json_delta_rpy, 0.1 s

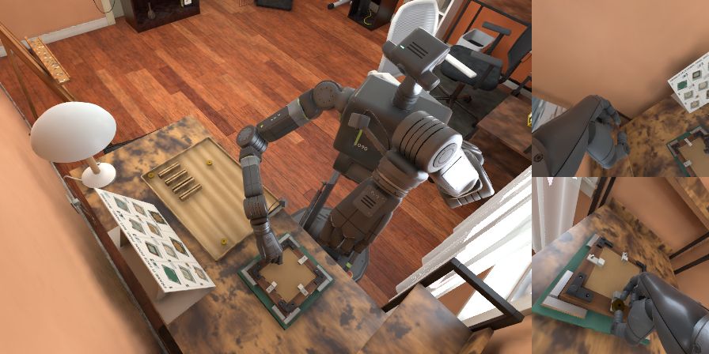R 459 -126 56, 0 0 -100, 41 91 0, 10, tips 17 29 107, 18 64 108, 6 44 69, -10 41 61, -22 40 56. L 580 34 621, 0 0 -100, -97 25 0, 6, tips 17 -32 106, 18 -62 108, 6 -43 74, -10 -41 66, -22 -39 59. Base. Camera 893 35 1145, -53 -27 -81, -56 82 8

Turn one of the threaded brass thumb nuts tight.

{"right": {"position": {"x": -0.3, "y": -0.7, "z": 0.0}, "rotation": {"roll": 0.1, "pitch": 0.0, "yaw": -11.6}, "grip": 0.00}}
